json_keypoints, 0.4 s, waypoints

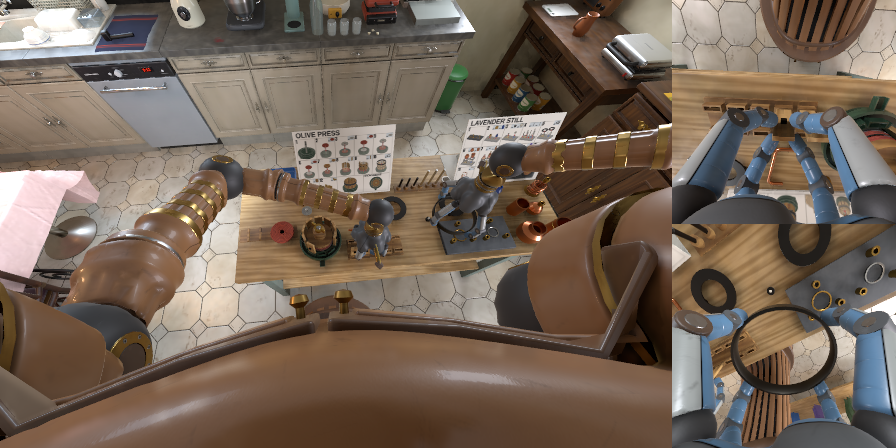R 421 -463 1022, 0 0 -100, -96 -27 0, 140, tips 0 -80 179, 79 0 179, 0 80 179, -80 0 179. L 377 -160 894, 0 0 -100, -73 68 0, 30, tips 0 25 179, 25 0 179, 0 -25 179, -24 -1 178. Base. Camera 97 -11 1742, 42 -4 -91, -11 -99 0
{"right": {"points": [421.2, -463.5, 1141.6, 498.3, -441.9, 1021.6, 344.1, -485.0, 1021.6], "thumb": [0.0, -79.5, 179.2], "index": [79.4, -0.1, 178.8], "middle": [0.2, 80.2, 179.0], "ring": [-80.1, -0.3, 178.9]}, "left": {"points": [376.4, -159.8, 1014.3, 358.2, -142.8, 894.3, 395.0, -177.1, 894.4], "thumb": [0.0, 24.9, 178.7], "index": [25.2, -0.1, 178.9], "middle": [0.0, -25.0, 178.8], "ring": [-24.5, -0.6, 178.4]}, "base": [0.0, 0.0, 0.000]}

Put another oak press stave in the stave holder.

{"right": {"points": [421.0, -463.3, 1142.4, 491.0, -443.9, 1022.3, 351.1, -483.0, 1022.4], "thumb": [0.0, -60.1, 177.5], "index": [44.4, 3.2, 174.0], "middle": [-0.1, 44.2, 175.0], "ring": [-44.2, 4.2, 173.9]}, "left": {"points": [379.0, -155.9, 1045.5, 361.0, -139.0, 925.5, 397.6, -173.1, 925.6], "thumb": [0.0, 24.7, 178.6], "index": [24.4, -0.3, 178.1], "middle": [0.3, -25.5, 178.2], "ring": [-24.3, -0.5, 178.4]}, "base": [0.1, 0.0, 0.000]}
